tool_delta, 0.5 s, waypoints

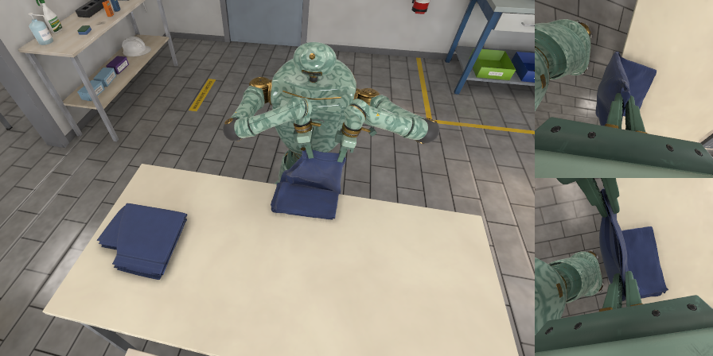R 152 887 907, 27 95 -16, -20 -10 -97, 8. L 266 886 882, -15 98 -9, -15 -11 -98, 7. Base. Camera 1106, -2 75 66, 100 3 0

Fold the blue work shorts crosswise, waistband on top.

R491534540508501500499 L508534541509500500499
